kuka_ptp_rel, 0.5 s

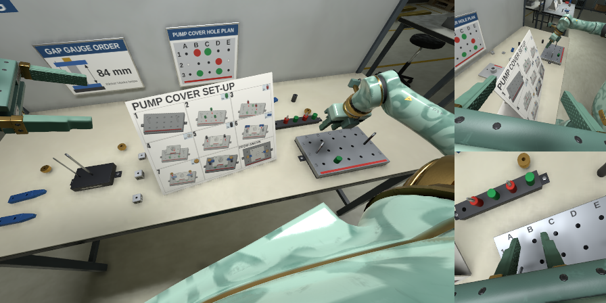R joints -30 64 35 110 -146 91 1, 360 -558 942, 31 -11 -94, -38 -93 -1, 35. L joints 71 48 -48 106 -85 75 -63, 469 88 1199, 5 -90 -44, -100 -1 -9, 110. Torso joints 362. Base. Camera 124 -33 1390, 53 -26 -80, -44 -90 0

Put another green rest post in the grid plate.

R: PTP_REL {A1 39.04, A2 8.05, A3 -40.14, A4 -12.30, A5 5.79, A6 -4.53, A7 -0.19}
L: PTP_REL {A1 0.04, A2 -0.08, A3 -0.05, A4 -0.04, A5 -0.06, A6 -0.01, A7 0.05}
